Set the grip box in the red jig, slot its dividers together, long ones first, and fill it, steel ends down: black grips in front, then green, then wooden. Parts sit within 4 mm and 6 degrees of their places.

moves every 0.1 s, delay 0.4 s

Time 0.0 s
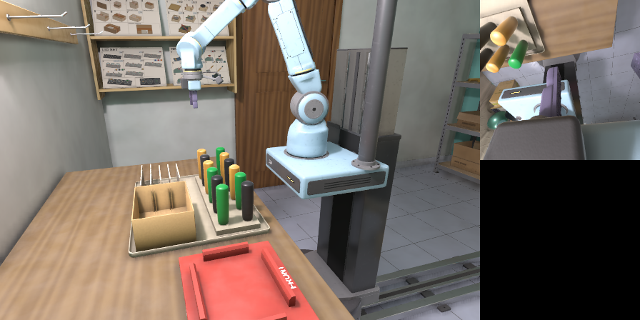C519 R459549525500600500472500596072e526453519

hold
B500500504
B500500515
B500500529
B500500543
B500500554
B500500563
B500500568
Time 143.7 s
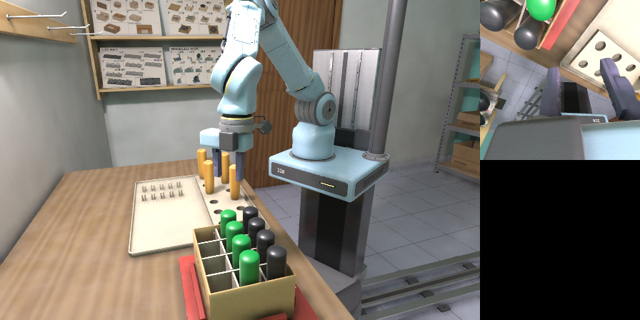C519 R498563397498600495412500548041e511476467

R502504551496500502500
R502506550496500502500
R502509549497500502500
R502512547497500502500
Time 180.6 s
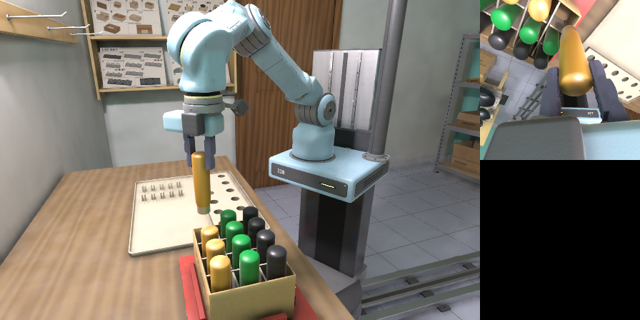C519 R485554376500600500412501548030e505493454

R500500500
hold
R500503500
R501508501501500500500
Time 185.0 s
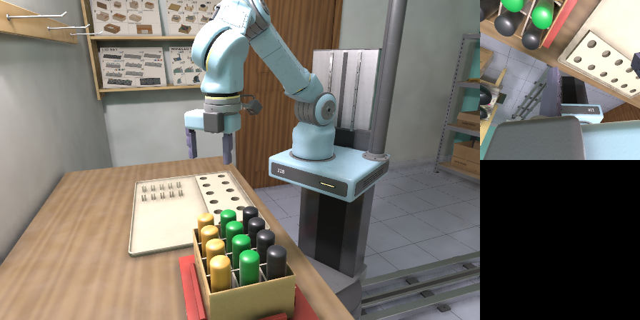C519 R492552390500600500412500548072e505481467

hold
hold
hold
hold
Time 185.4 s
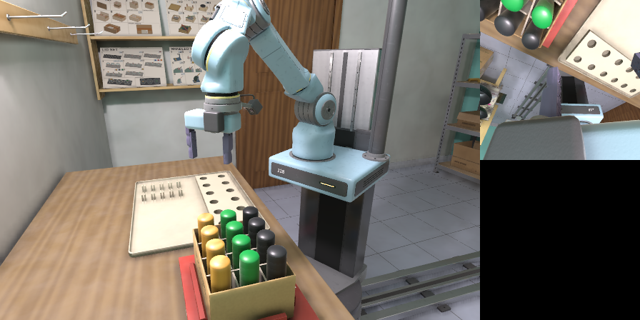C519 R492552390500600500412500548072e505481467

hold
hold
hold
hold
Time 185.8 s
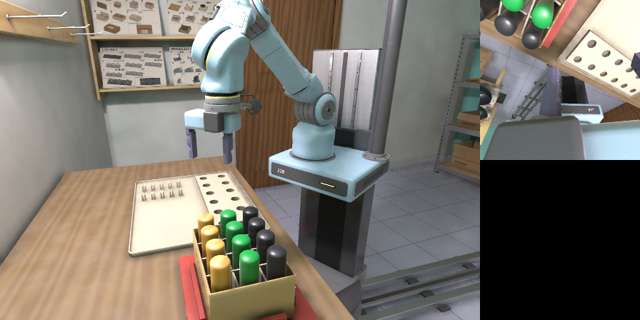C519 R492552390500600500412500548072e505481467

done
